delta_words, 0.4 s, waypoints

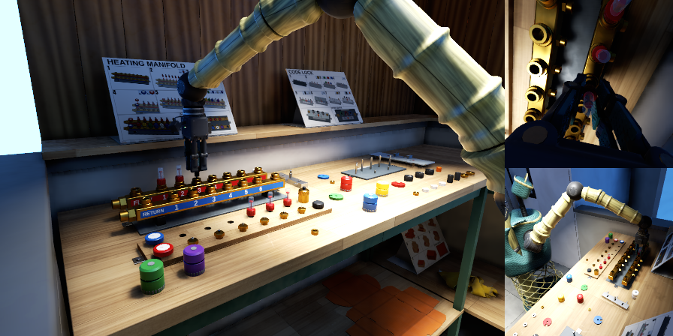R -172 213 886, 0 100 0, -57 0 82, 20. Base. Camera 1218, 0 25 97, 100 0 0

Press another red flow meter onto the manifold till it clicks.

R left 2 down 11 near 1 tipaway 0 close 20 B500500500
